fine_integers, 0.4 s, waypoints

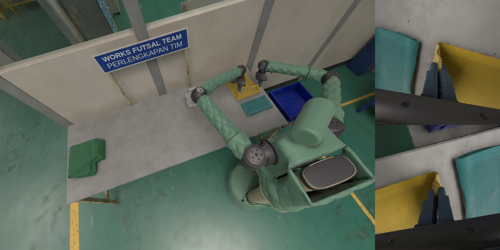R 740 -293 889, -28 0 -96, -96 0 28, 4. L 744 -79 912, -28 0 -96, 96 0 -28, 3. Base. Camera -75 601 2160, 46 -7 -88, -33 -94 -9
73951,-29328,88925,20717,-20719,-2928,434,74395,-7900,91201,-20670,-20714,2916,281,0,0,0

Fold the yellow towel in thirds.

77056,-29113,86650,19558,-19568,-4709,0,78158,-7702,88256,-19553,-19591,4628,0,-2,2,0
